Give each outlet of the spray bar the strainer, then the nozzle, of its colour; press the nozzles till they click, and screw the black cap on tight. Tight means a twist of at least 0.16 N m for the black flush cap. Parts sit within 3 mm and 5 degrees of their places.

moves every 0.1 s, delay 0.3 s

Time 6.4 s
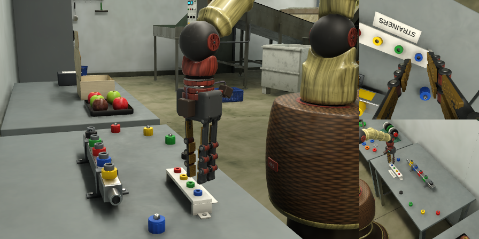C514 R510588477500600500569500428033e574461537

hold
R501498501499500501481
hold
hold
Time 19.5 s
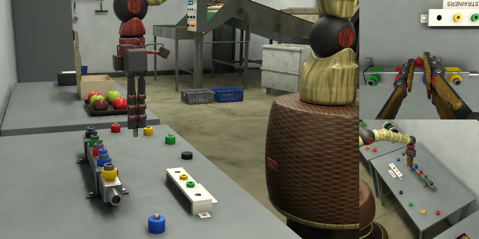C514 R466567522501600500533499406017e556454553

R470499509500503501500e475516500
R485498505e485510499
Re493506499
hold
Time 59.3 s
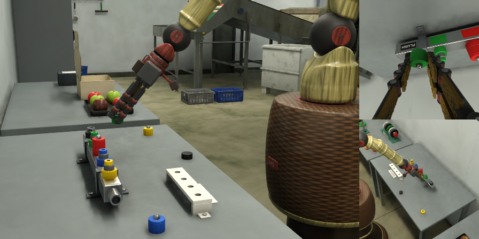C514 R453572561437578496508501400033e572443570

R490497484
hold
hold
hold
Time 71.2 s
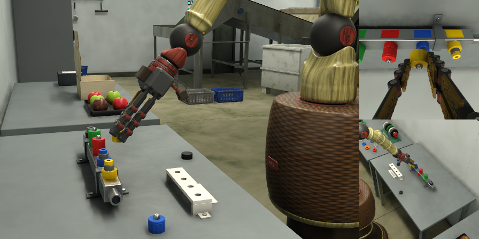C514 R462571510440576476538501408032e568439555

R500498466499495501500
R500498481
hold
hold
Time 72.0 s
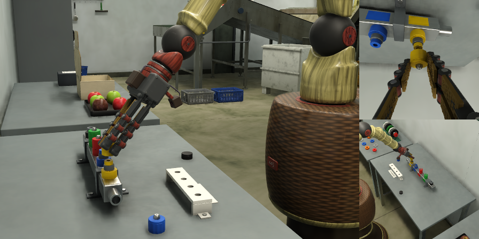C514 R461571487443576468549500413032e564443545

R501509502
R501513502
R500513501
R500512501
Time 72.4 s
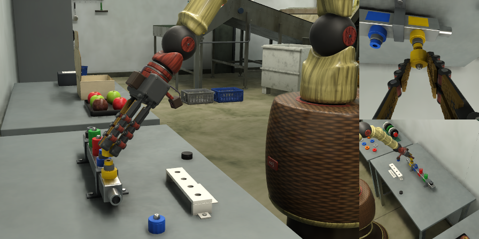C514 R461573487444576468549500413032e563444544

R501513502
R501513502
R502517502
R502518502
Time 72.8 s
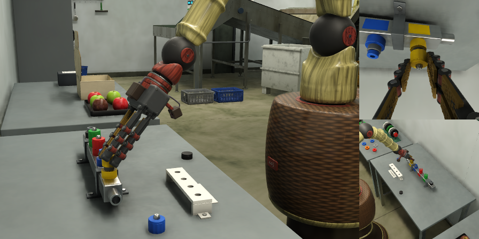C514 R460579487443575468549500413032e561447543

R502518502
hold
hold
R502505502
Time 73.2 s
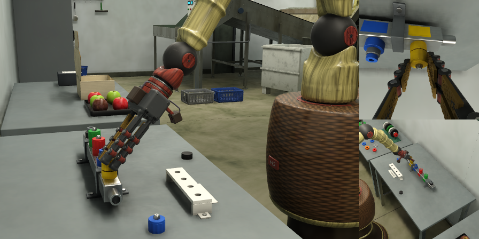C514 R460580487442575467549500413032e559449542

R501498501
R501496501
hold
hold
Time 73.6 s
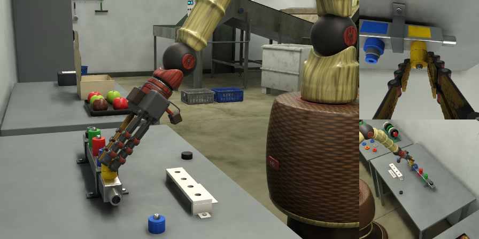C514 R460580487443575468549500413032e559448542

hold
hold
R501496501500500500520
hold
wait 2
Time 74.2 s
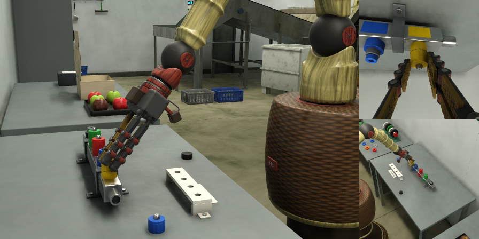C514 R460580486443576468549500413032e560448543

hold
hold
hold
hold
hold
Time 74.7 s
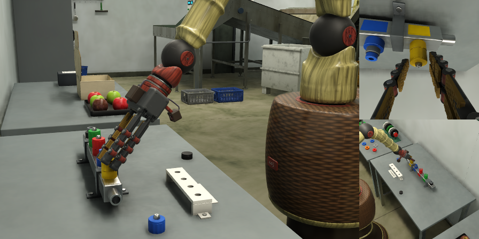C514 R460580486443576468549500413046e560447543

hold
hold
hold
R501498503
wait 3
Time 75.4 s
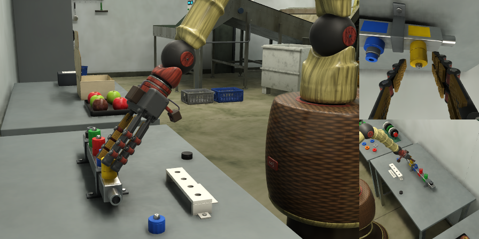C514 R460580486443576468549500413052e560447543

R501487500
R504477497500499500500
R516477483500496500500
R530487468500492500500
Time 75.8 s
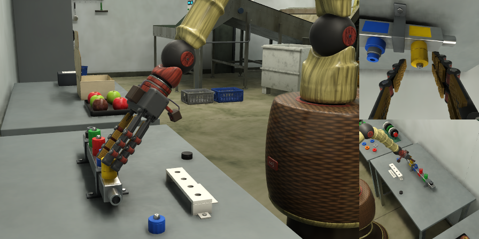C514 R460580487444576468549500413052e560447543

R538495458500490500500
R539498455499490501500
R539504456499490500500
R538511458499491500500
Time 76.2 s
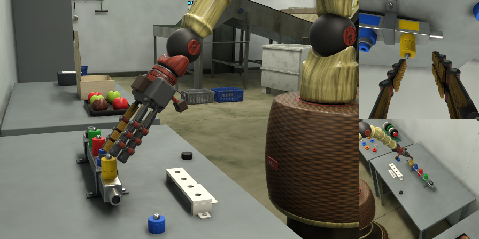C514 R468573478446576464556500417052e567443541

R533523463499492500500
R527534471499493500500
R517535482
R509529493499498500500
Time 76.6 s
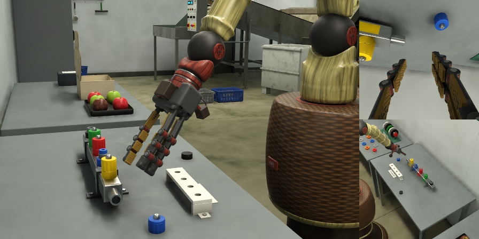C514 R483576460451576457566500425052e569445534

R503515499
hold
hold
hold
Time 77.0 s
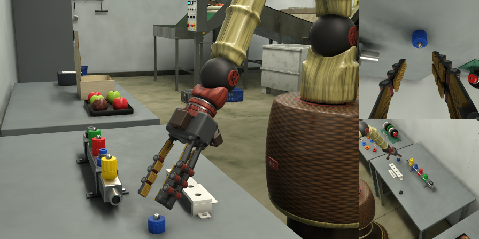C514 R489590453453575454569500428052e566452528

R501509500
R501519500
R501525500500499501500
R500520500500499501500
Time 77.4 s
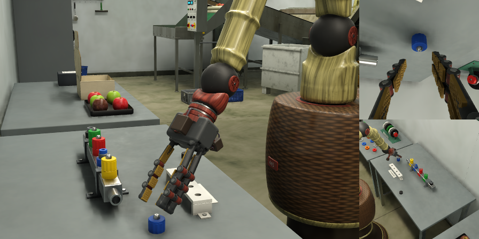C514 R489590454453575454570500428052e566452528

R502512501
hold
hold
R501497502500500500470
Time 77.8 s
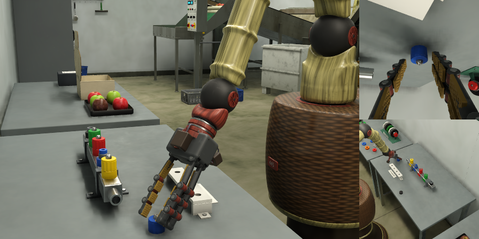C514 R489600453453575454570500429052e563459524

R500498501
hold
hold
hold
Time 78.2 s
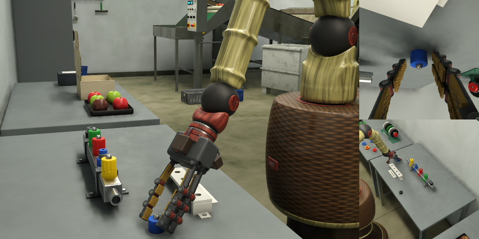C514 R489600453453575454570500429052e563459524

hold
hold
hold
hold
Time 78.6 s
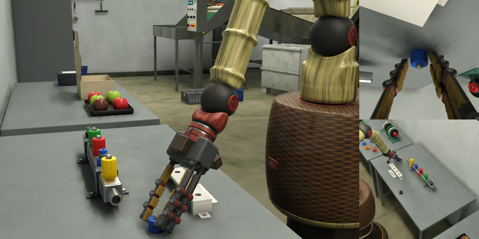C514 R489600453453575454570500429040e563459524

hold
hold
hold
R501487502
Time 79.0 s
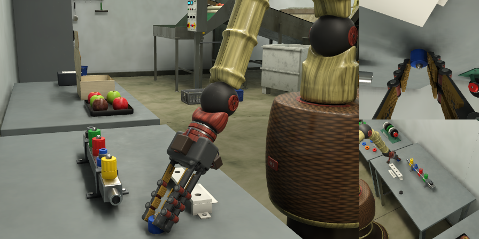C514 R489600453453575454570500429033e563459524

R500475502
R498461505500501500500
R496454509500502500500
R492451515500503500500
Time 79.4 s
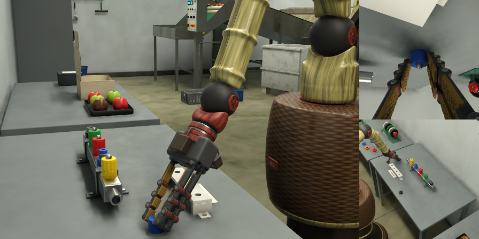C514 R489599453453575454570500429033e563458525

R487454521500504500500
R482461529500506500500
R477469537500507500500
R474478542500508500500
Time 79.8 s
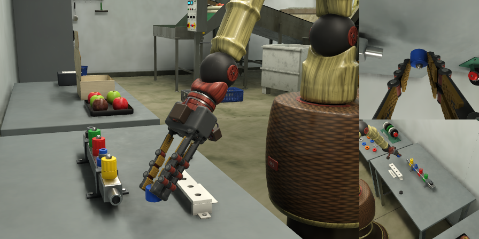C514 R487579457451575455568500427033e570444534

R472487545500509500500
R471493546500509500500
R471496548500509500500
R471499549500510500500
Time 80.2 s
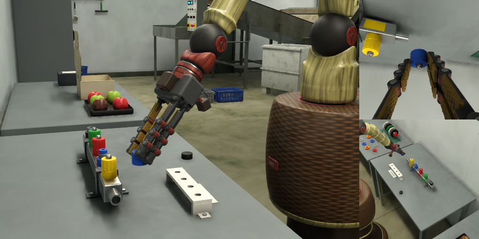C514 R477568472447575460560500420033e571439543

R470500548500510500500
R471501547501509501500
R473503545501509501500
R479507536500507500500
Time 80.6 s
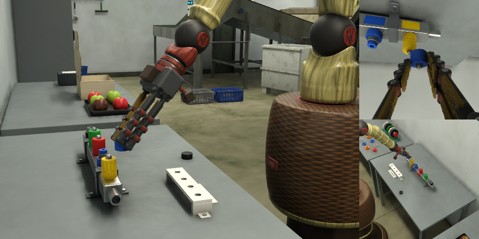C514 R466568490443575467549499413033e567438548

R486508525500505500500
R493505514
hold
R501498502
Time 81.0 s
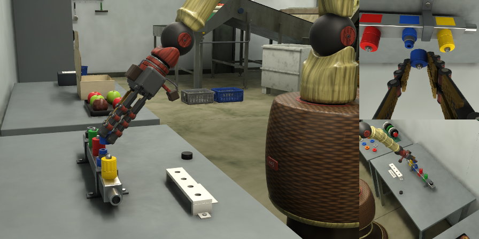C514 R456570504440575473540500409033e564440551

hold
R501500501
R501505501
R501511501
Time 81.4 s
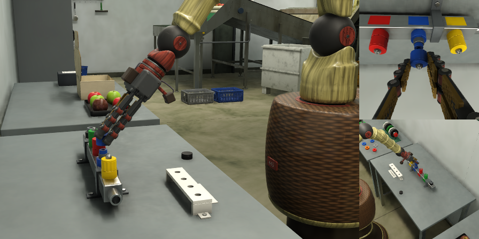C514 R454571507439575475539500408033e562441552

R501513502
R501512502
R501512501
R502513501
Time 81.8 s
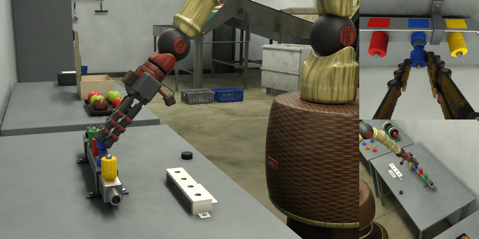C514 R455575507439575475539500408033e560443551

R502516503
R502518503
R502518502
hold
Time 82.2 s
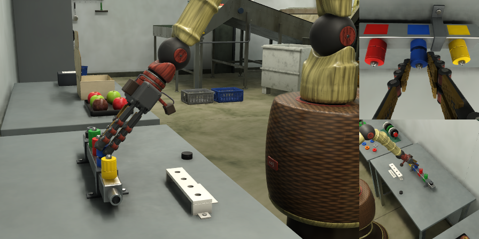C514 R454579507438574474539500408033e558446550

hold
R502505502
R502498502
R502497502
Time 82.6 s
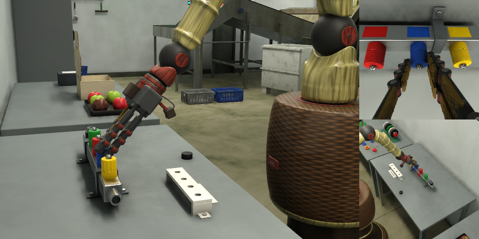C514 R454580507438574474538500408032e557447549

R502496502
hold
hold
hold
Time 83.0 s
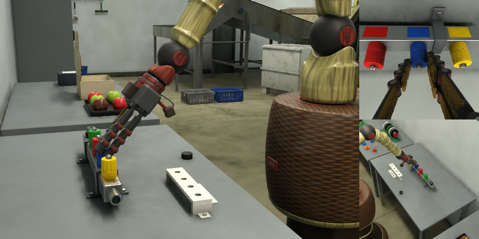C514 R454580507439575475538500408032e558446550

R502496502500500500520
hold
hold
hold
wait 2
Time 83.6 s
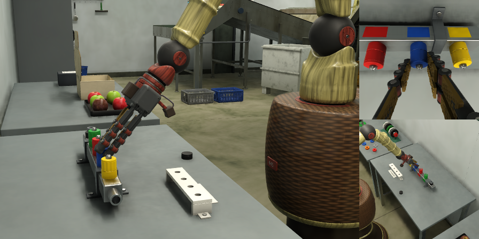C514 R454580507439575475538500408034e558446550

hold
hold
hold
R501498501
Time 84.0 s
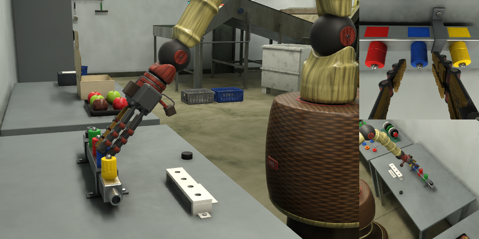C514 R455580507439575475538500408053e558446550

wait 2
R504491505502498499497
R508483510504497498500
R517482520507495497500e515487511
R526489530511493495500
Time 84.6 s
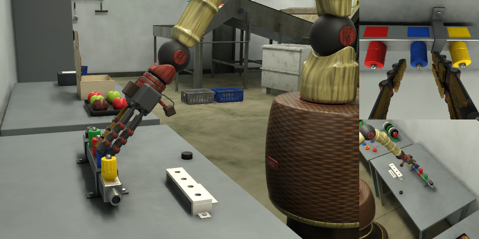C514 R455580507439575475539500408053e559445550

R532495537513491493500
R533496540513490491500
R535499542513489490500
R536499543512489489500
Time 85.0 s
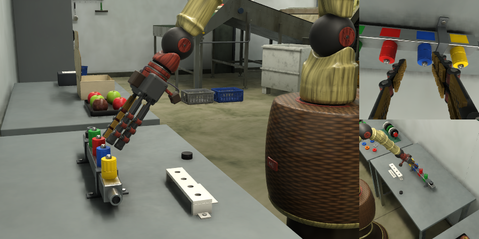C514 R461575514444580478545507411051e565440554

R538500545512489489500
R538500546511489488500
R538501545510489488500
R537503544509489488500
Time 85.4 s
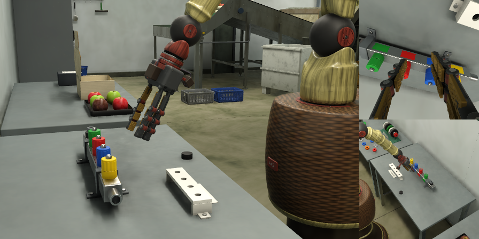C514 R475574530457589486559516421050e571433560

R538509543508490487500
R537515542507490486500
R532524537506489486500
R527533531505488487500
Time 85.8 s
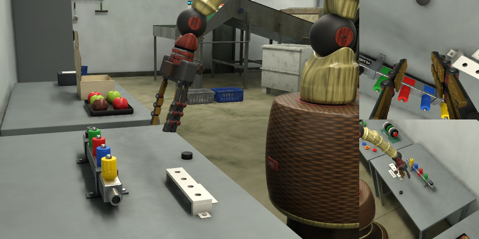C514 R490575548473596493574516434050e576429566

R519534521503489489500
R510528511502491492500
R504516504501495495500
hold
